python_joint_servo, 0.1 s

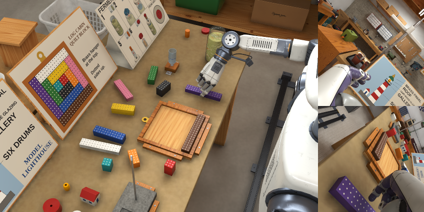R joints -17 71 9 95 115 -68 -109, 430 -442 25, 38 6 -92, -3 100 6, 22, tips 15 21 124, 15 73 125, 6 43 74, -10 40 66, -21 39 59. L joints -5 19 51 124 80 -63 49, 454 421 257, 65 -76 -6, -76 -65 -3, 96, tips 15 12 123, 21 -106 124, 4 -106 125, -13 -107 122, -28 -104 102. Torso joints 660. Base. Camera 197 569 1043, 27 -62 -74, -92 -39 0
right.servo_j([-0.298, 1.231, 0.164, 1.651, 2.002, -1.185, -1.901])
right.gripper.move(0.022)
right.move_thumb(0.015, 0.021, 0.124)
right.move_index(0.015, 0.073, 0.125)
right.move_middle(0.006, 0.043, 0.074)
right.move_ring(-0.010, 0.040, 0.066)
right.move_little(-0.021, 0.039, 0.059)
left.servo_j([-0.085, 0.332, 0.893, 2.158, 1.395, -1.100, 0.850])
left.gripper.move(0.096)
left.move_thumb(0.015, 0.012, 0.123)
left.move_index(0.021, -0.106, 0.124)
left.move_middle(0.004, -0.106, 0.125)
left.move_ring(-0.013, -0.107, 0.122)
left.move_little(-0.028, -0.104, 0.102)
torso.move(0.660)
base.move(0.000, 0.000, 0.000)

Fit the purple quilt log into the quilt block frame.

right.servo_j([-0.286, 1.224, 0.148, 1.644, 1.996, -1.182, -1.908])
right.gripper.move(0.023)
right.move_middle(0.006, 0.044, 0.074)
right.move_ring(-0.010, 0.040, 0.065)
